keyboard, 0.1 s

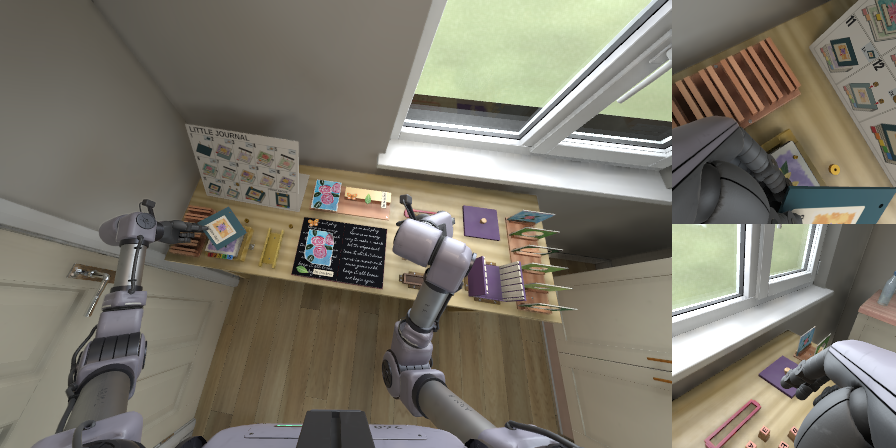R 234 571 237, -8 90 42, 98 0 17, 96, tips 15 -12 123, 26 105 124, 5 106 125, -16 106 122, -40 102 103. L -469 745 280, 82 55 15, 57 -76 -31, 0, tips 15 -40 124, 21 -53 125, 5 -52 125, -12 -43 56, -28 -40 51. Base. Camera 1722, 0 93 37, 100 0 0

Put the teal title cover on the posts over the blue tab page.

L> a1 f6 s6 k1 q4 l4
